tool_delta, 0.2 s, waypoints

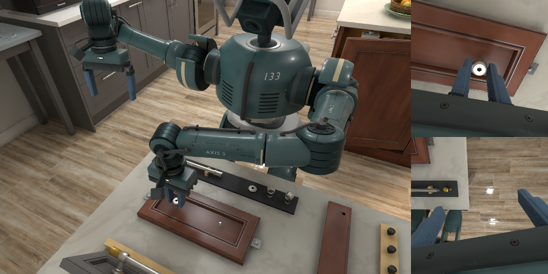R -268 389 650, -3 99 -13, -97 1 24, 110. L -90 579 426, 0 100 1, -89 -1 45, 23. Base. Camera 627, -1 65 76, 100 2 0

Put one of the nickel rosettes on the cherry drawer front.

R500500500 L499501509500501500493 B500500500
